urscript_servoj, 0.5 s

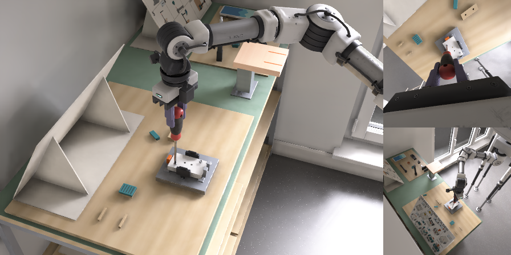R joints 36 106 -88 79 -75 94 64, 823 54 1074, 1 2 -100, -34 -94 -2, 31. Torso joints 678. Base. Camera 501 813 1841, 25 -67 -70, -94 -34 0
servoj([0.6299, 1.8446, -1.5314, 1.3828, -1.3014, 1.6380, 1.1123])
rq_move(183)
set_torso([0.678])
set_base([0.000, 0.000, 0.0000])

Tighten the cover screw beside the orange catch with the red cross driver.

servoj([0.6211, 1.7931, -1.4742, 1.3649, -1.3750, 1.6972, -0.0869])
rq_move(205)
set_base([0.000, 0.000, 0.0003])
